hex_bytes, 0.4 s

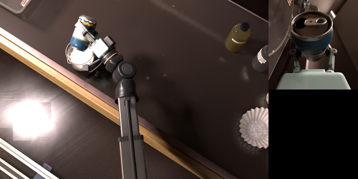R -172 1203 596, -64 -10 76, -26 -90 -34, 64. Camera 1412, 1 96 29, 100 -1 0

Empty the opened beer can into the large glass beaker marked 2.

79275284399286AB3F5AC
